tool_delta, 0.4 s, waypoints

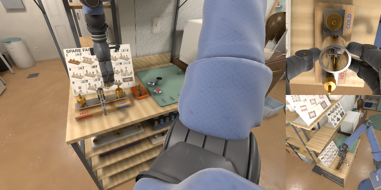R -183 323 573, 1 100 1, 38 0 -92, 43, tips 0 -33 176, 15 33 178, -15 33 178. Base. Head -56 37. Camera 520, 0 61 79, 100 0 0

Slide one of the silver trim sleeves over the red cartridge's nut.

R351497507500499500486t500512497i500491498m500490498
